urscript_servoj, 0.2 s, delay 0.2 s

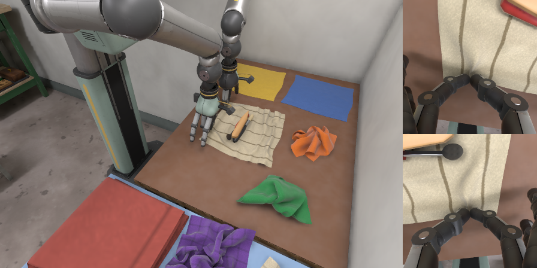R joints 103 17 -124 110 -58 2 -86, 449 -76 834, 0 -1 -100, -7 -100 1, 0, tips 0 -9 145, 23 79 144, 0 7 147, -23 77 145. L joints 99 23 -120 111 -63 -2 -85, 448 100 833, 1 1 -100, 15 -99 -1, 0, tips 0 9 145, 23 -83 143, 0 -7 147, -23 -87 141. Torso joints 723. Base. Camera 726 -655 1429, -34 63 -70, 89 45 -2
servoj([1.7892, 0.2888, -2.1619, 1.9116, -1.0168, 0.0265, -1.5043]) # right
rq_move(255) # right
set_thumb([0.000, -0.009, 0.145]) # right
set_index([0.023, 0.079, 0.144]) # right
set_middle([0.000, 0.007, 0.147]) # right
set_ring([-0.023, 0.077, 0.145]) # right
servoj([1.7300, 0.3944, -2.0882, 1.9450, -1.1023, -0.0342, -1.4862]) # left
rq_move(255) # left
set_thumb([0.000, 0.009, 0.145]) # left
set_index([0.023, -0.083, 0.143]) # left
set_middle([0.000, -0.007, 0.147]) # left
set_ring([-0.023, -0.087, 0.141]) # left
set_torso([0.723])
set_base([0.000, 0.000, 0.0000])

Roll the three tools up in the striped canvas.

servoj([1.8134, 0.2886, -2.1527, 1.8871, -1.0289, 0.0753, -1.5540]) # right
set_thumb([0.000, 0.007, 0.137]) # right
set_index([0.023, 0.078, 0.145]) # right
set_middle([0.000, -0.018, 0.133]) # right
servoj([1.7560, 0.3941, -2.0794, 1.9267, -1.1123, 0.0044, -1.5462]) # left
rq_move(254) # left
set_thumb([0.000, -0.008, 0.137]) # left
set_index([0.023, -0.079, 0.145]) # left
set_middle([0.000, 0.019, 0.133]) # left
set_ring([-0.023, -0.090, 0.140]) # left
set_base([0.000, 0.000, -0.0001])
